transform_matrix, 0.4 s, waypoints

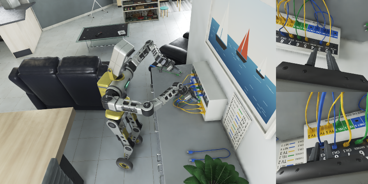R 643 71 1107, 65 24 -72, -34 94 0, 15. L 465 296 1199, 72 27 -64, -35 94 0, 30. Base. Camera 639 -968 2114, -31 67 -67, 94 33 -10
right matrix: -0.676 -0.345 0.651 0.643 -0.247 0.939 0.240 0.071 -0.694 0.002 -0.720 1.107; gripper: 0.015
left matrix: -0.602 -0.350 0.718 0.465 -0.228 0.937 0.265 0.296 -0.765 -0.004 -0.643 1.199; gripper: 0.030
base: 0.000 0.000 0.000

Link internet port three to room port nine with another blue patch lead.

right matrix: -0.676 -0.345 0.651 0.647 -0.247 0.939 0.241 0.071 -0.694 0.002 -0.720 1.107; gripper: 0.000
left matrix: -0.603 -0.350 0.717 0.467 -0.228 0.937 0.266 0.296 -0.765 -0.003 -0.644 1.198
